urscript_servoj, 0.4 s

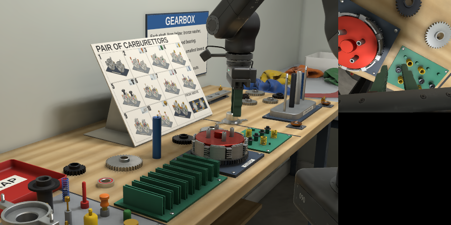R joints 59 34 100 1 46 -52, 225 -397 98, 1 1 -100, -13 -99 -1, 27. Torso joints 499. Base. Camera 544 720 394, -12 -96 -26, -99 12 1
servoj([1.0282, 0.5958, 1.7406, 0.0135, 0.8048, -0.9082])
rq_move(192)
set_torso([0.499])
set_base([0.000, 0.000, 0.0000])

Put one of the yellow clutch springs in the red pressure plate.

servoj([1.1177, 0.7221, 1.6956, -0.0030, 0.7155, -1.2791])
set_base([0.000, 0.000, 0.0002])
